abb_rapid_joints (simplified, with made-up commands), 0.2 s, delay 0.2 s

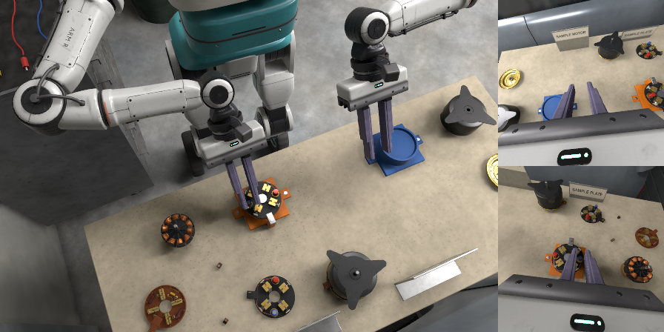R joints 79 40 -94 126 -144 81 86, 497 -112 933, 64 6 -76, 10 -100 0, 18. L joints 92 47 -93 131 -130 88 91, 492 173 1002, 64 6 -77, 9 -100 0, 31. Torso joints 381. Base. Camera 747 -206 1788, -35 13 -93, 30 95 1
T_ROB_R: MoveAbsJ [78.8,40.1,-93.8,126.0,-143.5,81.4,85.6], v10, fine, tool0;
T_ROB_R: g_MoveTo 18.3;
T_ROB_L: MoveAbsJ [91.8,47.1,-92.9,130.9,-130.0,87.8,90.6], v10, fine, tool0;
T_ROB_L: g_MoveTo 30.6;
Set_torso [381.3];
Set_base [0.0,0.0,0.0];

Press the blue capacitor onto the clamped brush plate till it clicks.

T_ROB_R: MoveAbsJ [86.4,41.4,-89.8,135.4,-133.4,89.7,88.2], v200, fine, tool0;
T_ROB_R: g_MoveTo 76.9;
T_ROB_L: MoveAbsJ [92.4,47.1,-92.4,130.9,-129.0,88.0,90.2], v20, fine, tool0;
T_ROB_L: g_MoveTo 98.5;
Set_torso [376.2];
Set_base [0.2,0.0,0.0];
